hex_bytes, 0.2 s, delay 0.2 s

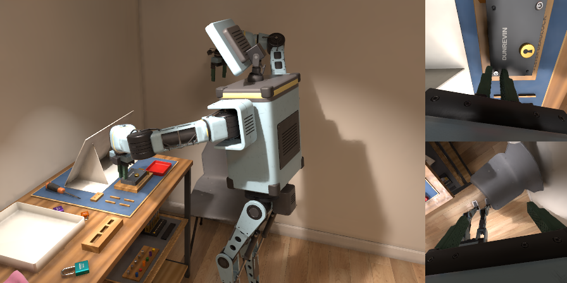R 51 468 2000, 0 100 0, 54 0 84, 110. L -392 810 1412, -1 100 0, 85 1 -52, 16. Base. Camera 1728, 1 40 92, 100 -3 0

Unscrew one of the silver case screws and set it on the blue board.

8008008008008008000008038028067F1800D95DAD800800800
